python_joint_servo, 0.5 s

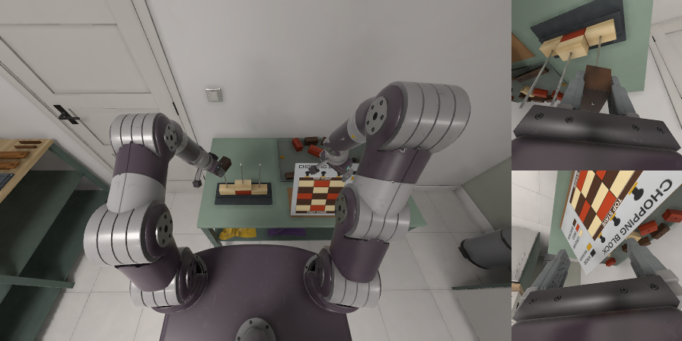R joints 8 32 -17 134 127 -22 -86, 438 -310 357, 23 -33 -91, 81 59 -1, 94. L joints 4 16 44 91 55 15 -83, 493 169 269, 33 -19 -92, 47 88 -1, 40. Torso joints 895. Base. Head 0 54. Camera 15 0 941, 58 0 -81, 0 -100 0
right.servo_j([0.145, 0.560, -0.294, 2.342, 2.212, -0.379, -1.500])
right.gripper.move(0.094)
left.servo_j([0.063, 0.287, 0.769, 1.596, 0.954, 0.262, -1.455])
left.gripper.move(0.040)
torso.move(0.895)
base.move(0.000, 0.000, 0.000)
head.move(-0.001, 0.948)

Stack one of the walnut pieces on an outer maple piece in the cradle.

left.servo_j([0.168, 0.546, 0.789, 1.286, 0.806, 0.533, -1.935])
left.gripper.move(0.030)
head.move(0.001, 0.949)
